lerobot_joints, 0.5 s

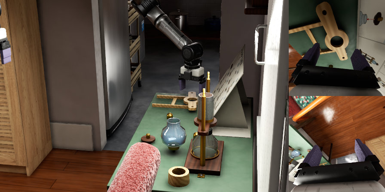R joints 65 11 -74 82 64 -97 67, 537 12 379, 0 0 -100, 0 -100 0, 94. L joints -54 -8 55 92 45 -59 100, -184 466 80, 0 0 -100, 15 99 0, 89. Torso joints 537. Base. Camera 1733 1199 845, -83 -42 -36, -44 90 -3
{"right_j1.pos": 65.0, "right_j2.pos": 10.7, "right_j3.pos": -73.6, "right_j4.pos": 82.5, "right_j5.pos": 64.0, "right_j6.pos": -97.2, "right_j7.pos": 66.6, "right_grip.pos": 100, "left_j1.pos": -53.6, "left_j2.pos": -8.4, "left_j3.pos": 54.7, "left_j4.pos": 92.4, "left_j5.pos": 45.0, "left_j6.pos": -59.2, "left_j7.pos": 100.2, "left_grip.pos": 95, "t1.pos": 537.0, "forward.pos": 0.0, "left.pos": 0.0, "turn_left.pos": 0.0}

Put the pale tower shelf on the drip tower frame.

{"right_j1.pos": 65.0, "right_j2.pos": 10.7, "right_j3.pos": -73.6, "right_j4.pos": 82.5, "right_j5.pos": 63.9, "right_j6.pos": -97.2, "right_j7.pos": 66.6, "right_grip.pos": 100, "left_j1.pos": -52.2, "left_j2.pos": -7.6, "left_j3.pos": 54.3, "left_j4.pos": 88.5, "left_j5.pos": 45.2, "left_j6.pos": -57.3, "left_j7.pos": 98.7, "left_grip.pos": 95, "t1.pos": 537.0, "forward.pos": 0.0, "left.pos": -0.1, "turn_left.pos": 0.0}
